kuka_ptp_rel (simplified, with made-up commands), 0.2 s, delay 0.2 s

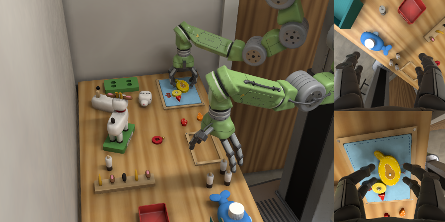R joints 40 -24 61 64 136 126 -70, 362 -435 41, 0 0 -100, -97 25 0, 62, tips 18 -39 146, 18 39 146, -18 40 146, -18 -39 146. L joints 6 -8 95 30 109 161 -135, 513 240 251, -1 0 -100, 53 -85 -1, 126, tips 18 74 147, 18 -74 147, -18 -74 147, -18 74 147. Torso joints 749. Base. Camera 938 1045 1115, -25 -75 -62, -95 32 0

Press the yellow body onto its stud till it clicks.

R: PTP_REL {A1 -0.06, A2 -0.05, A3 0.02, A4 0.04, A5 -0.02, A6 0.03, A7 0.04}
R: GRIP(29.4)
R: SET_thumb({thumb_x 0.0, thumb_y 4.1, thumb_z 0.2})
R: SET_index({index_x 0.0, index_y -2.8, index_z 0.0})
R: SET_middle({middle_x 0.0, middle_y -2.8, middle_z -0.1})
R: SET_ring({ring_x 0.0, ring_y 2.8, ring_z 0.0})
